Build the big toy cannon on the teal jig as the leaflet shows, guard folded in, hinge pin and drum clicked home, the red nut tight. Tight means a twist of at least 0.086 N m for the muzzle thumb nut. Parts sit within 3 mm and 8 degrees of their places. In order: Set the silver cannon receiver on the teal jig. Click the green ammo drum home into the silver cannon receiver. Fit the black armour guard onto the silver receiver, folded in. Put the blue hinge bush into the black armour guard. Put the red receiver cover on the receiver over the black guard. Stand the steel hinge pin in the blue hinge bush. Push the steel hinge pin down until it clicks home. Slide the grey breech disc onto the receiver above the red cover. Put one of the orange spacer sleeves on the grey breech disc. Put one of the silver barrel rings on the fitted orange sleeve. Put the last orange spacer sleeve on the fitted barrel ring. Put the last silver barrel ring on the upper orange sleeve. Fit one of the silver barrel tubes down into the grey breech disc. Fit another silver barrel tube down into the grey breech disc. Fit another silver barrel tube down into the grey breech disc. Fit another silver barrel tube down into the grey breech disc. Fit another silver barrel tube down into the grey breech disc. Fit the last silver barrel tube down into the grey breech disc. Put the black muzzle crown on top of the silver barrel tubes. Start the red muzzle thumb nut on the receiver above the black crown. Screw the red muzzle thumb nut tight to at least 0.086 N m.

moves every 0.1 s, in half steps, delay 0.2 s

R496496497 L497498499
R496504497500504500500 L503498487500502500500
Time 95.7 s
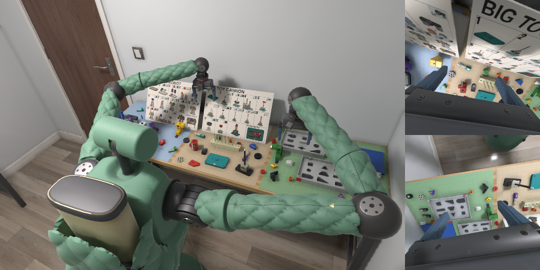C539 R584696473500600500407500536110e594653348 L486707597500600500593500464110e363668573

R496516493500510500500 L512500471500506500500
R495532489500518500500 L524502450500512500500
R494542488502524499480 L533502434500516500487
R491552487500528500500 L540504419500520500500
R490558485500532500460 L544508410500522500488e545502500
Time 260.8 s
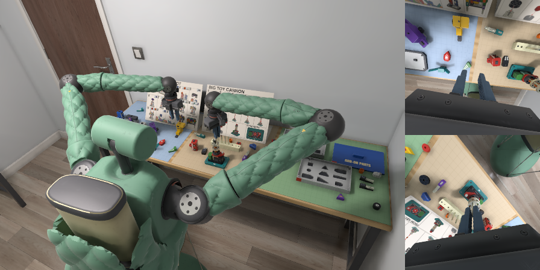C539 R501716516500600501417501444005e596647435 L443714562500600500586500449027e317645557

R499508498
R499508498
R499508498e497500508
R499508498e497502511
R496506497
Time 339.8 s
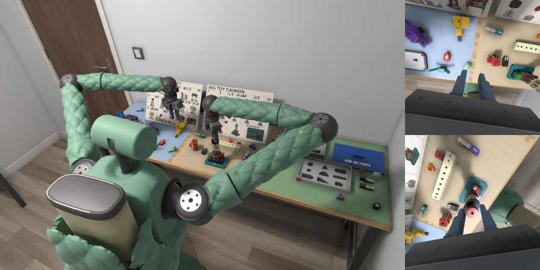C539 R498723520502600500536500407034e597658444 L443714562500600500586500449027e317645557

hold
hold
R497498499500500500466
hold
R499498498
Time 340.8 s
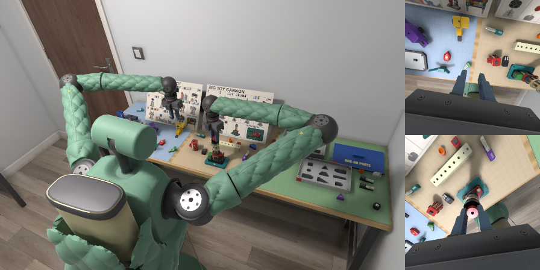C539 R498723520502600501556500417024e597660445 L443714562500600500586500449027e317645557

R499498498503598501500e492484502
R499498498503598501500
R499498498503600501500e494482501
R499498498503602501500
R499498498503600501500e492484502
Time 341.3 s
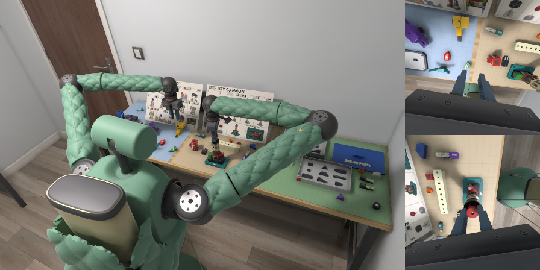C539 R498723520502600500469501405024e596655444 L443714562500600500586500449027e317645557

R500498500504598500500
R500498500504588498500e492482502
R500498500502572499500
R499498498502562499500
R499498498504556498500e494488505
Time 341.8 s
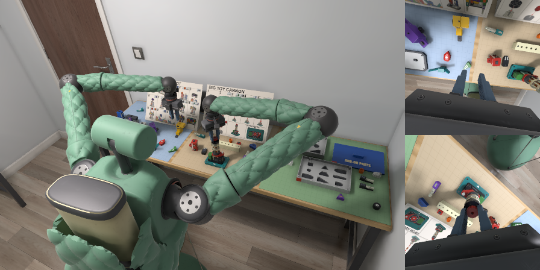C539 R498723520501600500407501464024e594649443 L443714562500600500586500449027e317645557

R499498498504554498500
R499498498502556499500
R500498500502556499500e491488505
R500498500502556499500
R499498498502556499500
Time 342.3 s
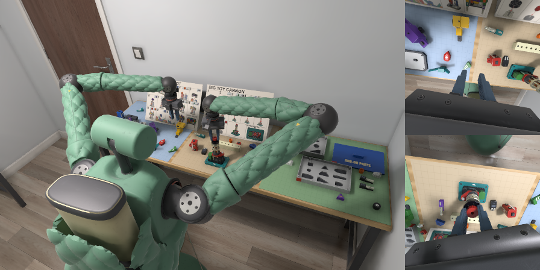C539 R498723520501600500401501516024e593646442 L443714562500600500586500449027e318644557

R499498498502556499500e492488506
R499498498500548500500
R499498498500490500500
hold
hold
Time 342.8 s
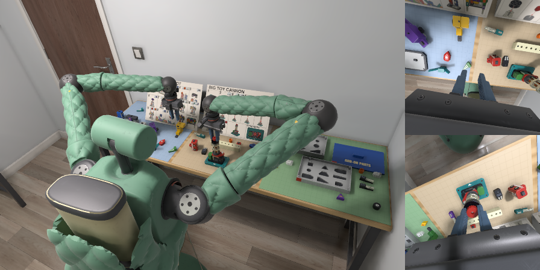C539 R498723520501600500417501556023e591641441 L443714562500600500586500449027e318645557

hold
hold
R499498498500514500500
R499498498500526500500
R499498498500520500500
hold
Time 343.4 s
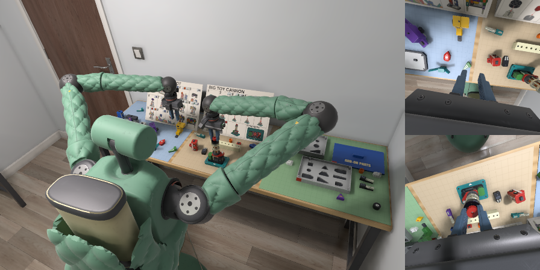C539 R498723520501600500413501550023e592643441 L443714562500600500586500449027e317645557

hold
hold
hold
R499498498500502500513
hold
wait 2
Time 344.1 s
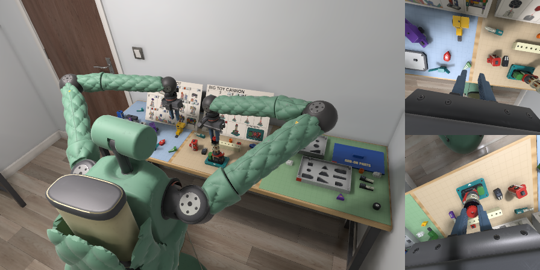C539 R498723520501600500418501557023e592643441 L443714562500600500586500449027e317645557

R498488496
R498470492e495488496
R496454479
R492448459
R491446437500500500524
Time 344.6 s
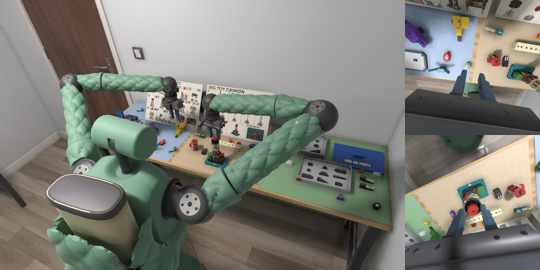C539 R498719519501600500418501558036e592641440 L443714562500600500586500449027e318645557

R489450420e509488455
R489456416e508488453
R488464419e509492457
R489482434e509500469
R493508461
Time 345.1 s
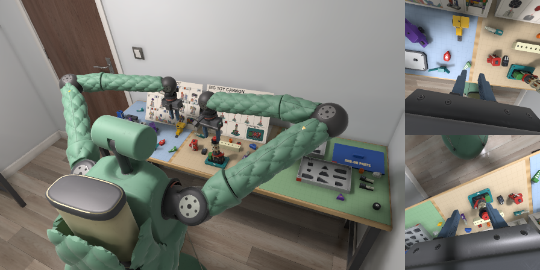C539 R494707501501600501418501558060e593636427 L443714562500600500586500449027e317645557

R496518479
R496510493
hold
hold
hold
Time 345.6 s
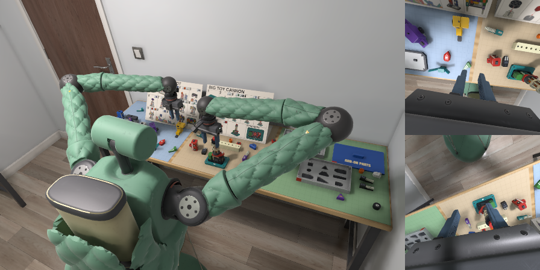C539 R493708493501600500418501558060e595637422 L443714562500600500586500449027e318645557

hold
hold
hold
hold
hold
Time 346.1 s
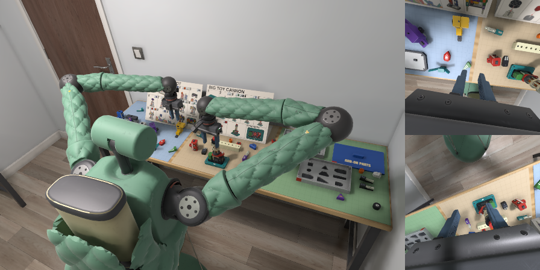C539 R493708493501600500418501558060e595637422 L443714562500600500586500449027e318645557

hold
hold
hold
hold
hold
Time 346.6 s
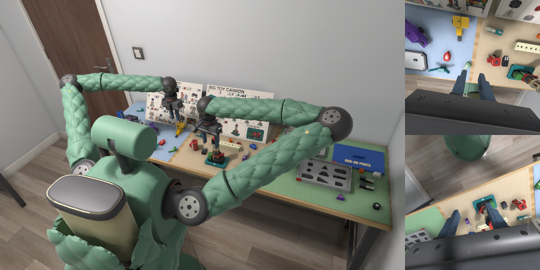C539 R493708493501600500418501558060e595637422 L443714562500600500586500449027e318645557

done
